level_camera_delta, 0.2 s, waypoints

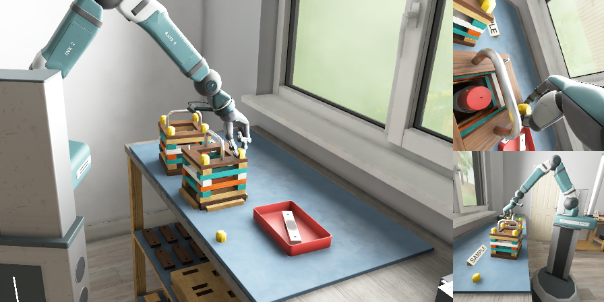R 57 540 1306, 17 94 -30, 66 12 74, 11, tips 15 28 124, 17 63 125, 6 44 67. Base. Camera 714, 1 38 92, 100 -3 0

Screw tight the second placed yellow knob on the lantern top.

R502500500513526511489t503525492i502481493m500500498
